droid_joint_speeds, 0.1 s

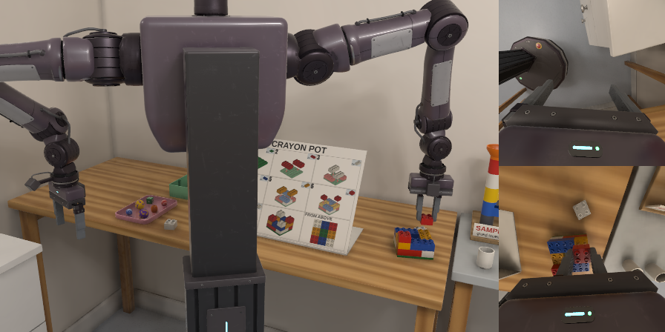R joints 28 110 -92 97 -27 11 -77, 152 -612 95, 0 0 -100, -33 -95 0, 30. L joints 79 96 -122 127 -53 -23 -123, 232 366 95, 0 0 -100, 82 57 0, 110. Torso joints 828. Base. Camera -1033 104 663, 94 -16 -31, -17 -99 1

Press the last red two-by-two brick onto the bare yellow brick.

[-0.03, -0.20, -0.06, -0.15, 0.09, -0.04, 0.03, 0.82, 0.00, -0.01, 0.00, 0.00, 0.00, 0.00, 0.00, 0.00, 0.001, 0.000, 0.000, 0.00]
